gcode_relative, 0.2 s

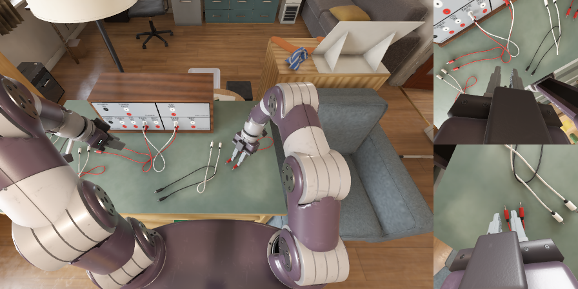R 451 -89 55, -29 28 -91, 72 69 -2, 24. L 415 339 235, 29 -24 -92, -65 -76 -1, 23. Base. Head 0 55. Camera 41 1 783, 56 0 -83, 0 -100 0

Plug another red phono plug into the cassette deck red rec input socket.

T1 G91 G1 X0.6 Y-0.4 Z-20.1 A0.4 B0.3 C-0.1 S23.7
